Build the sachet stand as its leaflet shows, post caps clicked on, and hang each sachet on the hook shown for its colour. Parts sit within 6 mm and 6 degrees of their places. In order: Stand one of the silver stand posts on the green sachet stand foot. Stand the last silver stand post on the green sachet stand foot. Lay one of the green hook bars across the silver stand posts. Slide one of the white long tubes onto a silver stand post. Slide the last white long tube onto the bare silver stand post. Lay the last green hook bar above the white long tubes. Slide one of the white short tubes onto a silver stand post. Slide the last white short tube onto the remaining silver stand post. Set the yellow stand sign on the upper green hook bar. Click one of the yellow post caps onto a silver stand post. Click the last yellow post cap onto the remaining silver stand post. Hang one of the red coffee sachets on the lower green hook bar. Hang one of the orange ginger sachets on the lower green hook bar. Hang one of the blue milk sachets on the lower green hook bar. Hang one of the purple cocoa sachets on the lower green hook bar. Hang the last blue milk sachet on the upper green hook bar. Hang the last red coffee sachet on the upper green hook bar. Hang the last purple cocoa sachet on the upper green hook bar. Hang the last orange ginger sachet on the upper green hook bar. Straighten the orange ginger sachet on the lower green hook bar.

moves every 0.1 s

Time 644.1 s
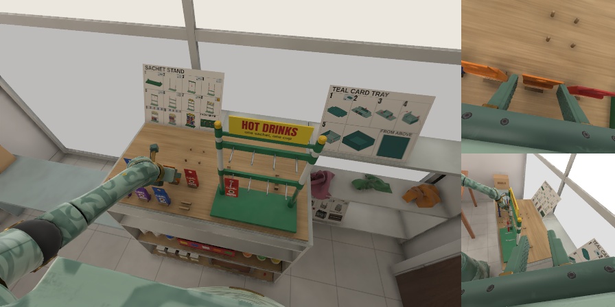C550 R620549318427542555540460583031e640552224 L444675369511584553598500480064e412600278 E512550

hold
L499500500500500500478
hold
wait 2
L500498499500500500494
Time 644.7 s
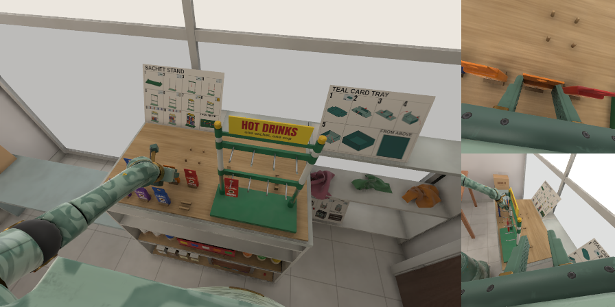C550 R620549318427542555540460583031e640552224 L444675369511584553598500480047e412600278 E512550

L500488499
L501478498499500501500
L509476491497500501500
L519479482494501501500
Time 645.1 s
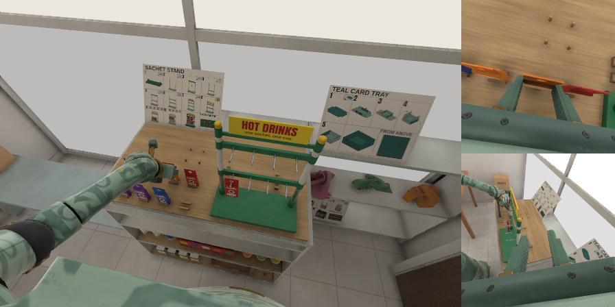C550 R620549318427542555540460583031e640552224 L445668368510585552598500480047e409599277 E512550

L531481472492501501500
L539481466491501502500
L544484462492501502500
L546486462493501501500e515510496
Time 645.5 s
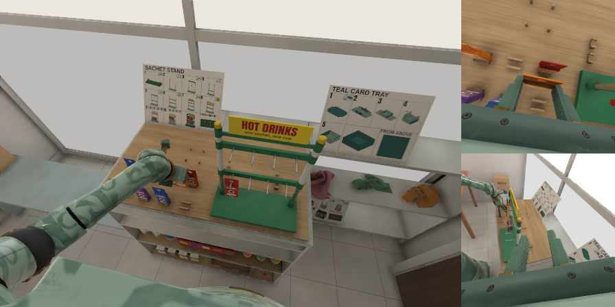C550 R620549318427542555540461583031e640552224 L459660355509590542598501478047e411601274 E512550

L548488463494501501500e519511496
L549489465496501501500
L550492466
L552493467
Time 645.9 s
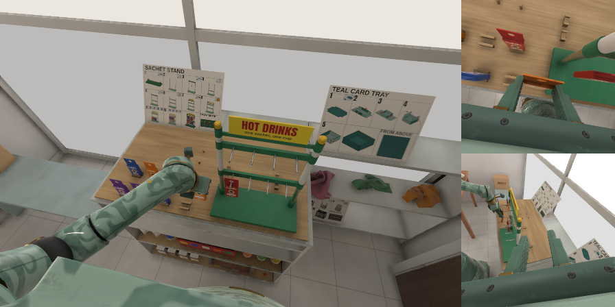C550 R620549318427542555540460583031e640552224 L479656340508593537597501477047e420607271 E512550

L553494470501499499500
L553495474504499499500
L554498479507499498500e535509492
L554499483510499498500e534506494
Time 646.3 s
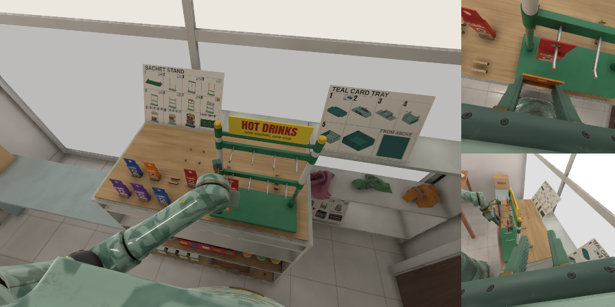C550 R620549318427542555540460583031e640552224 L501654329508591542598501478047e436612267 E512550

L547500489510499497500e529504496
L537501494509499497500e523502498
L520501498506500498500
hold
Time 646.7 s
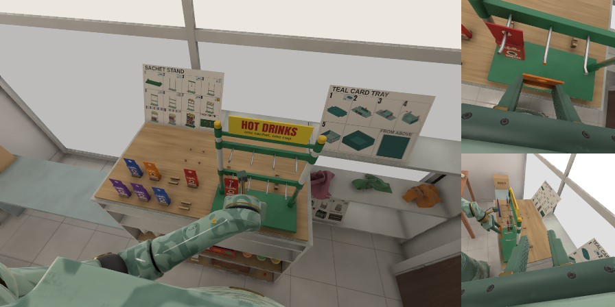C550 R620549318427542555540461583031e640552224 L517655326510584553598501480047e445613266 E512550

hold
L499500500
L500500502
L502502509
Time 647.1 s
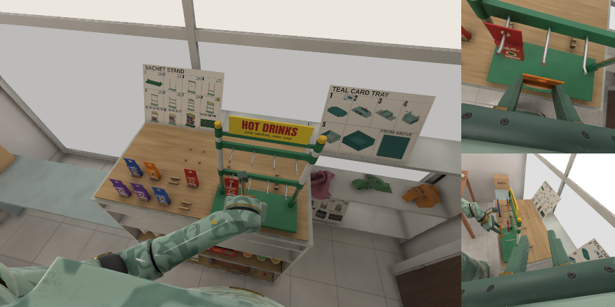C550 R620549318427542555540460583031e640552224 L517655326510584553598501480047e446613266 E512550

L503503517499499500500
L503504520
L503504519
L503503518
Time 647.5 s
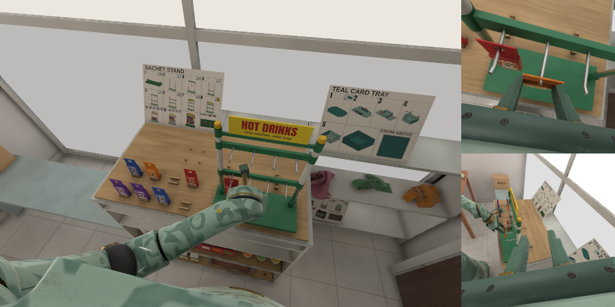C550 R620549318427542555540461583031e640552224 L518657334510585552598501481047e449611271 E512550

L503502518
L503501515
L502502511500500500510
L501501506500500500504
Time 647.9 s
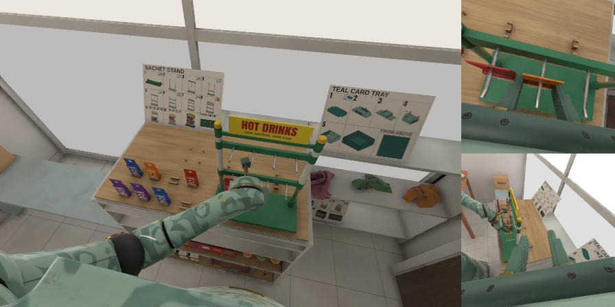C550 R620549318427542555540460583031e640552224 L519658340510585552598501481049e451610275 E512550

hold
hold
L499500499
hold
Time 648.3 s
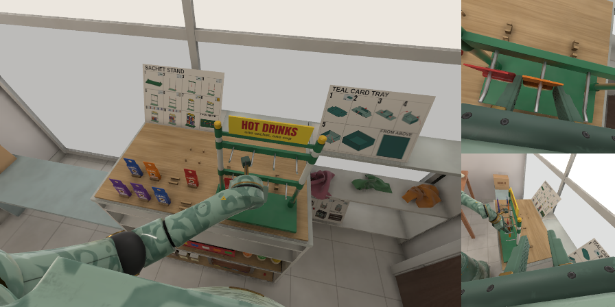C550 R620549318427542555540460583031e640552224 L520658341510585552598500481051e451609275 E512550

hold
hold
hold
hold
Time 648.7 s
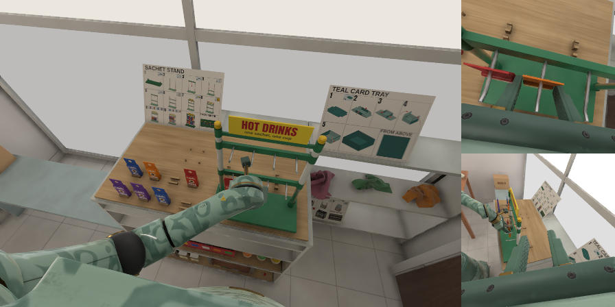C550 R620549318427542555540460583031e640552224 L519658340510585552598500481051e451609275 E512550

hold
L498486492
L496473483e492504490
L491470479500501500500
